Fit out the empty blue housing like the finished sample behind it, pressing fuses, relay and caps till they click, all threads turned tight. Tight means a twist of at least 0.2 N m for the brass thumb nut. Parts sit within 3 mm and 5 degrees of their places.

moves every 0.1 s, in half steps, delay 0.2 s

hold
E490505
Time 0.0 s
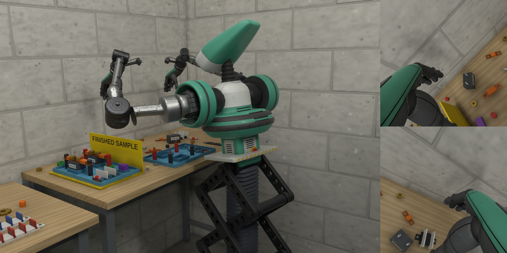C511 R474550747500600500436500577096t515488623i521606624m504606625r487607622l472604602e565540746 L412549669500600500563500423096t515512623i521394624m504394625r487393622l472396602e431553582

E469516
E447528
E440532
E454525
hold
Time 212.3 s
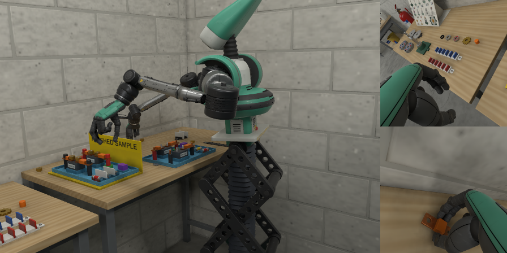C511 R414622737500600500468500595023t515528625i524566625m507567625r490540566l479539559e501539719 L429569545500600500592500538036t515479625i523428626m507428626r490460566l478461559e523535509

R500500500t500503499i500499500m500499500
Rt501511497i499496499m500497499r500500498l500500499
Rt502520494i499494497m499494497r500500497l500500497
Rt502522493i499491497m499492497
Ri499490496m499491496r500500497l501500497
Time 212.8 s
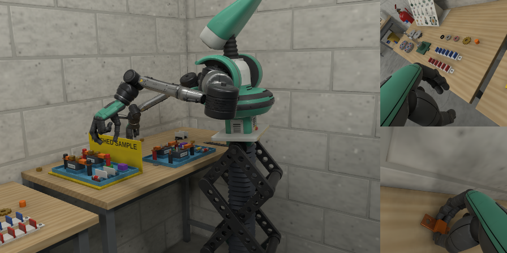C511 R414622737500600500468500595019t515530624i524564626m507564625r490540565l479539559e501539719 L429569545500600500592500538036t515479625i523428626m507428626r490460566l478461559e523535509

Rr500500497
Ri498490497r500500497l501501498
Rr500500497l500500498
hold
Rr500501497l500500498
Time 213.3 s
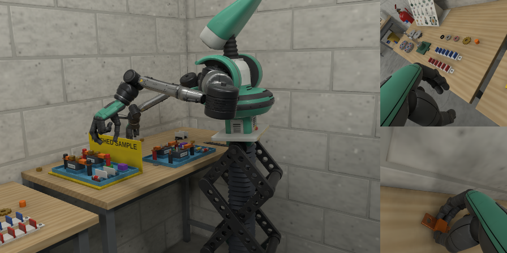C511 R414622737500600500468500595018t515531624i523564625m506564625r490540560l479540554e501539719 L429569545500600500592500538036t515479625i523428626m507428626r490460566l478461559e523535509

R502496499
R506484493500498500500
R511470485500496500500r499501499l500501499
R526462463500492500500
R542462444500490500500
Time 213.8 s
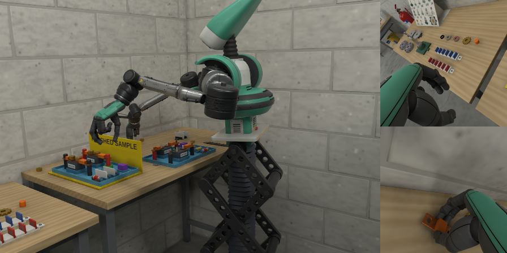C511 R415619735500600500466500594018t515531624i523564625m506564625r490541557l479540552e502536722 L429569545500600500592500538036t515479625i523428626m507428626r490460566l478461559e523535509

R553464429500488500500r500501499l500501499
R556464421500486500500
R559466417499484498500
R561470417499484498500
R561474417499484498500
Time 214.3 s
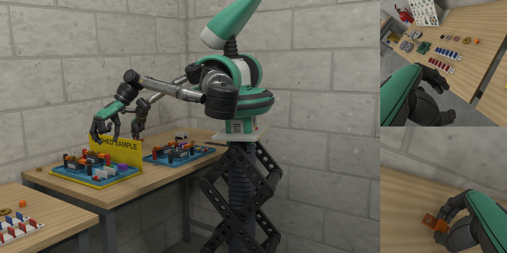C511 R430608715499600500454499589018t515531624i523564625m506564625r490542556l478542551e509524732 L429569545500600500592500538036t515479625i523428626m507428626r490460566l478461559e523535509

R561476417499484498500
R562478414499484498500
R560476415499484498500
R560476415499484498500
R560476415499484498500
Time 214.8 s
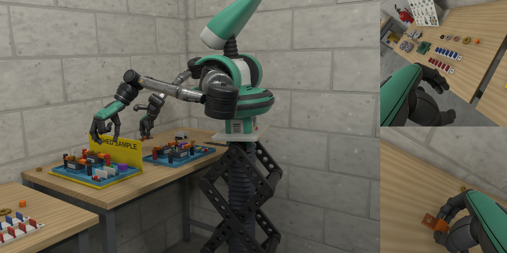C511 R446602693499600500442499581018t515531624i523564625m506564625r490542556l478542551e511519733 L429569545500600500592500538036t515479625i523428626m507428626r490460566l478461559e523535509

R561478412500484500500
R562478414500484500500
R560476415499484498500
R560476415499484498500
R561486417499484498500
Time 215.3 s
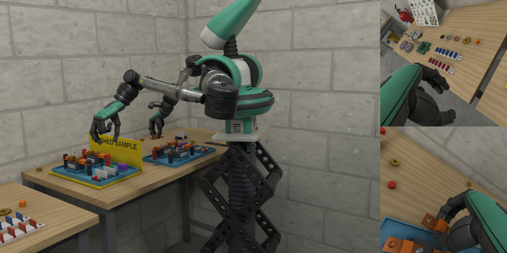C511 R461597673499600500432499573018t515531624i523564625m506564625r490542556l478542551e507515728 L429569545500600500592500538036t515479625i523428626m507428626r490460566l478461559e523535509

R561496417499484498500
R557510423499486498500
R548522433500488500500
R536526451500490500500t501519494r500501500
R524522469
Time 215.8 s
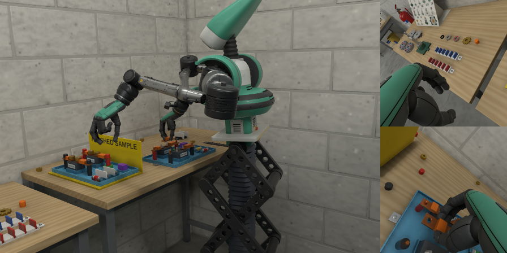C511 R476597653500600500422499563018t515531624i523564625m506564625r490542556l478542551e498518715 L429569545500600500592500538036t515479625i523428626m507428626r490460566l478461559e523535509

R511512485499498498500
R503504497
hold
hold
hold
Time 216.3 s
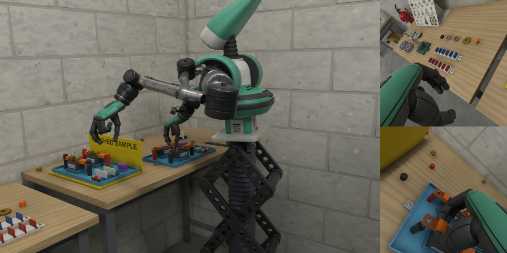C511 R479600648500600500421500561018t514531624i523564625m506564625r490543556l478542551e496520711 L429569545500600500592500538036t515479625i523428626m507428626r490460566l478461559e523535509

R502500499
R504502498502500499500
R504504498
R502506499501502497500
R502506499
R502508499
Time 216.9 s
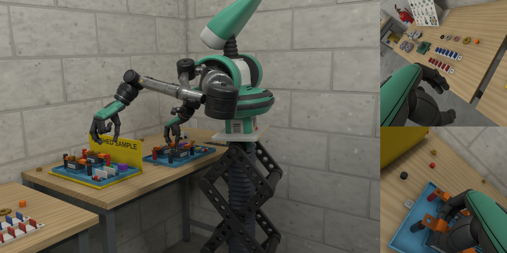C511 R480601648501600501421500561018t514531624i523564625m506564625r490543556l478542551e496521710 L429569545500600500592500538036t515479625i523428626m507428626r490460566l478461559e523535509

R500508500
R500508500
R500506500
R500506500
R500508500
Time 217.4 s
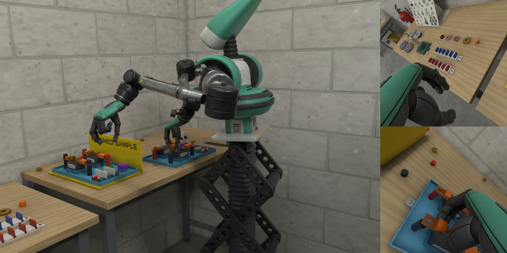C511 R480603648502600501421500562018t514531624i523564625m506564625r490543556l478542551e496522710 L429569545500600500592500538036t515479625i523428626m507428626r490460566l478461559e523535509

R500510500
R500510500
R500510500
R500510500
R503512501
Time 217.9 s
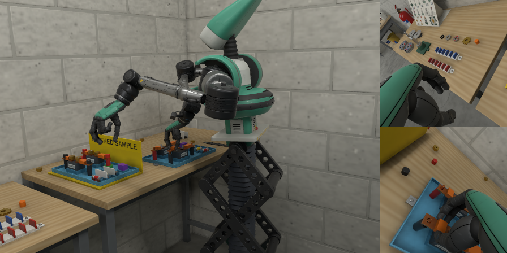C511 R480606648501600501421500562018t514531624i523564625m506564625r490543556l478542551e495523709 L429569545500600500592500538036t515479625i523428626m507428626r490460566l478461559e523535509

R503512501
R500510500
hold
R500502500
hold
